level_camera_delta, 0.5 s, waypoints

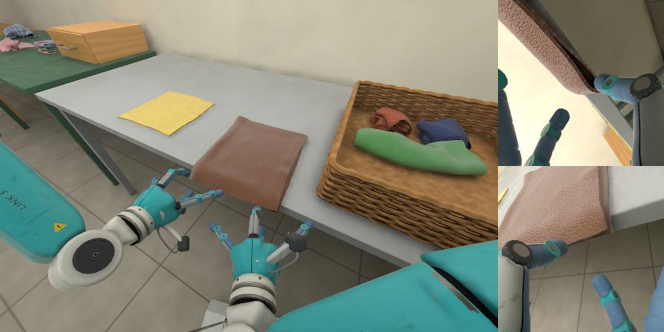R 20 336 170, 11 34 93, 14 92 -36, 37, tips 0 -25 123, 96 0 109, 0 25 123, -95 0 110. L -147 336 264, 34 33 88, 3 93 -36, 37, tips 0 25 123, 92 0 112, 0 -25 123, -93 0 112. Base. Head 13 46. Camera 341, 0 72 70, 100 0 0

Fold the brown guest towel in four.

R506506524500500500512t500493500i500500501m500507500r498500498 L507510519500500500513t500506500i502500498m500493500r496500496
